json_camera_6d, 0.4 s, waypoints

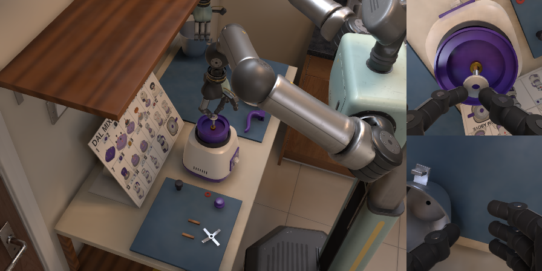R -9 -423 1900, -5 67 74, 7 74 -67, 28, tips 0 -24 145, 23 22 146, 0 22 147, -23 22 147. L 33 -75 1483, -5 67 74, -80 42 -43, 10, tips 0 14 144, 23 -78 145, 0 -14 146, -23 -78 146. Base. Camera 1291, 5 -67 -74
{"right": {"position": [-0.009, -0.423, 1.900], "rotation": [0.997, -0.016, 0.080, 0.066, 0.739, -0.671], "gripper": 0.028, "thumb": [0.000, -0.024, 0.145], "index": [0.023, 0.022, 0.146], "middle": [0.000, 0.022, 0.147], "ring": [-0.023, 0.022, 0.147]}, "left": {"position": [0.033, -0.075, 1.483], "rotation": [0.602, 0.611, -0.514, -0.797, 0.420, -0.433], "gripper": 0.010, "thumb": [0.000, 0.014, 0.144], "index": [0.023, -0.078, 0.145], "middle": [0.000, -0.014, 0.146], "ring": [-0.023, -0.078, 0.146]}, "base": [0.000, 0.000, 0.000]}

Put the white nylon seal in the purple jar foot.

{"right": {"position": [-0.009, -0.423, 1.900], "rotation": [0.997, -0.016, 0.080, 0.066, 0.739, -0.671], "gripper": 0.027, "thumb": [0.000, -0.023, 0.145], "index": [0.023, 0.021, 0.146], "middle": [0.000, 0.022, 0.147], "ring": [-0.023, 0.022, 0.147]}, "left": {"position": [0.033, -0.063, 1.492], "rotation": [0.591, 0.619, -0.517, -0.805, 0.410, -0.429], "gripper": 0.000, "thumb": [0.000, 0.010, 0.142], "index": [0.023, -0.078, 0.145], "middle": [0.000, -0.006, 0.143], "ring": [-0.023, -0.078, 0.145]}, "base": [0.000, 0.000, 0.001]}
